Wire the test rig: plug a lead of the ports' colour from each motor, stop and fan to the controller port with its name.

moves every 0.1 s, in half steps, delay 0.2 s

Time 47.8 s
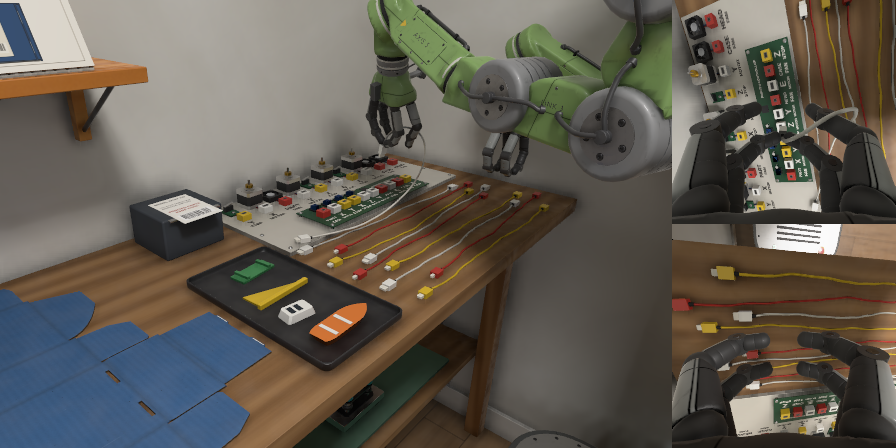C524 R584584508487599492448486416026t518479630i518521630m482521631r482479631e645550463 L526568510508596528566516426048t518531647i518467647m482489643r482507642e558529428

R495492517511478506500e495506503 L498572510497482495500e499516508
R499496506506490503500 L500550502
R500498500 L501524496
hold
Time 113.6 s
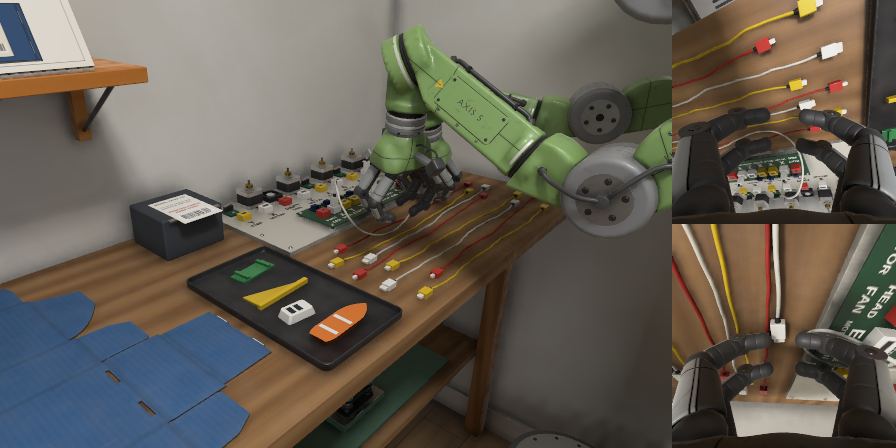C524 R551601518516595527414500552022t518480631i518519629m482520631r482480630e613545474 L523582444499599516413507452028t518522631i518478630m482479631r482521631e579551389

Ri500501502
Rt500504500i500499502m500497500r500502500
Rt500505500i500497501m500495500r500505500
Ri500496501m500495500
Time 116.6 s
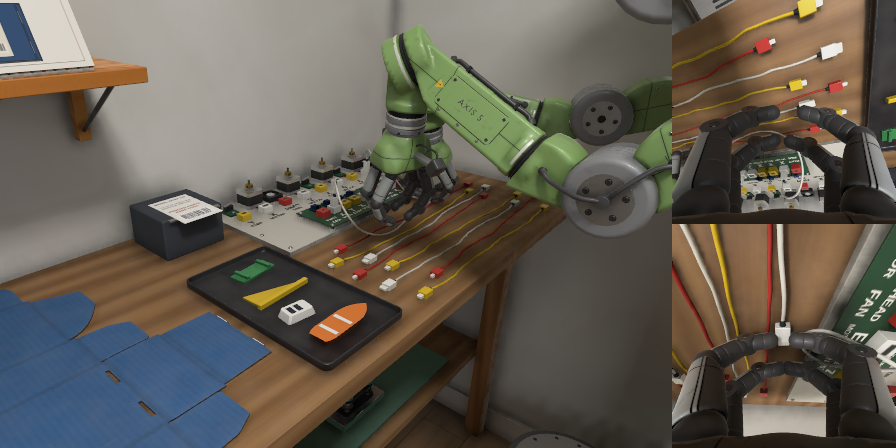C524 R552602518516595527414500551009t518487631i518513630m482505632r482494631e614546474 L523582444499599516413507452019t518521639i518486639m482488639r482508638e579551389

Lt500501501i500494504m500494504r500505504
Lt500504504i500494504m500495504r500506505
Lt500510506r500505504
R504502501 L502498502
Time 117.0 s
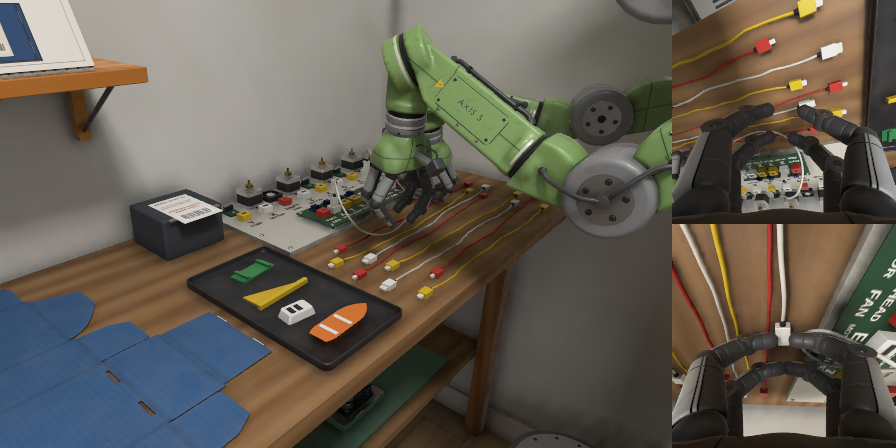C524 R552602518516595527414500551009t518487631i518513630m482505632r482494631e614546474 L523582444499599516413507452028t519523642i518479645m482481645r482514644e579551389

R504492501 L500492512505500497500
R502476500498500500500 L500482526507500493500
R500446498495500507500 L498470542511500492500
R499418496489500519500t500505497i500493496m500491494r500509495 L498464552514500488500
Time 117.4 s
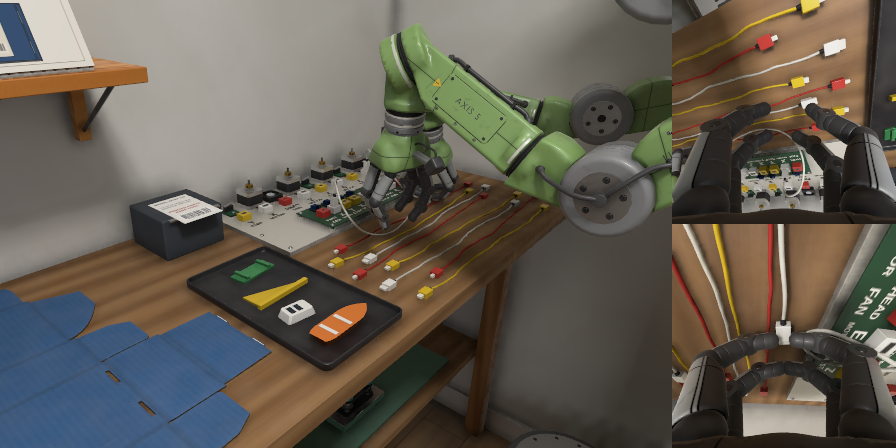C524 R552600518516595526414500551009t518488631i518513630m482505632r482494631e614545474 L523581447501598519413510452038t519531646i518477646m482479647r482518647e577549391

R493402491483500530500i500492496m500490494r500510494 L497460558516500486500
R488404488476498537500t500506497i500491496m500489494r500511494 L497458558516502486500
R480426483471498542500t500507496i500490495m500488493r500511493 L497458560516502488500e461486532
R475454480471498546500i500489495m500487492r500512493 L497460560516500488500e461490532
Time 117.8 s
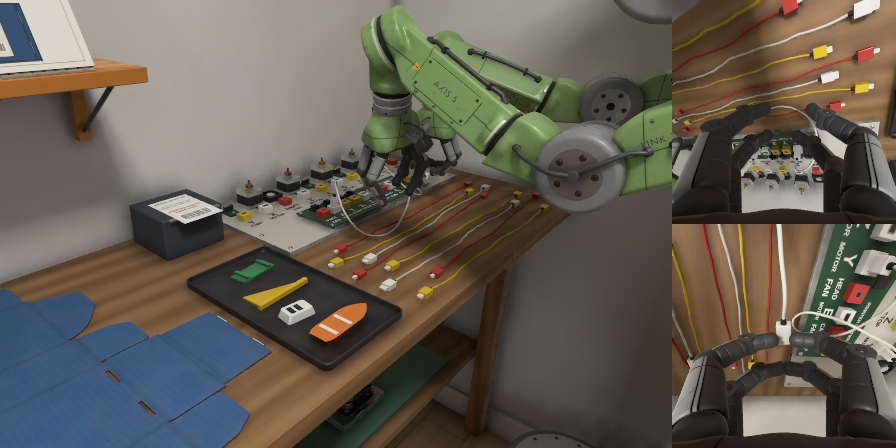C524 R549582516497599515415489551009t518488631i518513631m482505632r482494631e619539475 L522573459510595529414523454038t519531646i518477646m482479647r482518647e570544396

R471478475470498548500t500508495i500488493r500513492e520506501 L495462560516500486500e463488531
R467492475468498548500i500487493m500486491r500514492 L495460558516500486500
R468504471468498548500 L497464556516500486500
R466512471470498550500 L500472553514500488500
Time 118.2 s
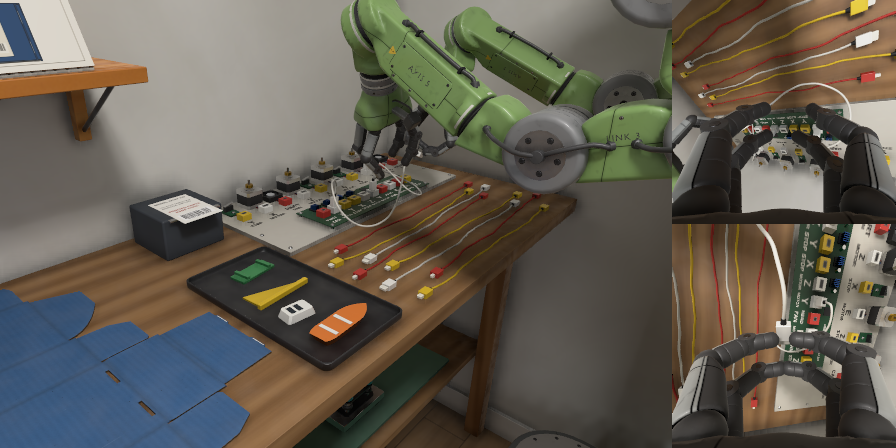C524 R542576511464593494421473554009t518488631i518513631m482505632r482494631e626541475 L521565472520590539417536458038t519531646i518477646m482479647r482518647e563541403

R464518470470496550500 L503488545511500492500
R462522468470496550500 L507506533509500495500
R462526468468498550500 L511518522
R462530468470498548500 L510522512
